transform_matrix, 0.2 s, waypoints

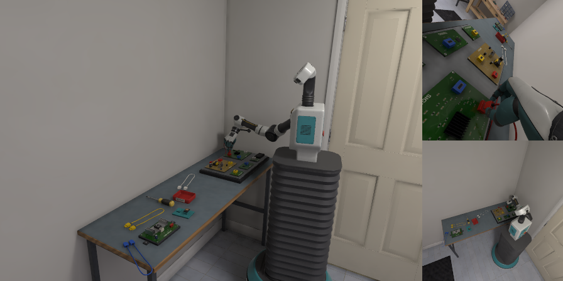R 545 -386 85, 16 0 -99, 23 97 4, 5, tips 15 34 124, 15 62 125, 6 45 62, -11 43 56, -22 42 51. Base. Camera -52 1759 888, 31 -90 -31, -94 -33 1
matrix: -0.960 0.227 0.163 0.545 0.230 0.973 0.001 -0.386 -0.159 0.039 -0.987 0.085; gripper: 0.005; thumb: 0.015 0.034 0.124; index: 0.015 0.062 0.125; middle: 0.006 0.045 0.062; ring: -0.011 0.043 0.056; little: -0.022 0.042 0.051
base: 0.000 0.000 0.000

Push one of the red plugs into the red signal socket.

matrix: -0.958 0.226 0.174 0.541 0.227 0.974 -0.017 -0.385 -0.173 0.023 -0.985 0.078; gripper: 0.000; thumb: 0.022 0.068 0.107; index: 0.023 0.027 0.106; middle: 0.006 0.044 0.063; ring: -0.010 0.043 0.055; little: -0.022 0.042 0.050
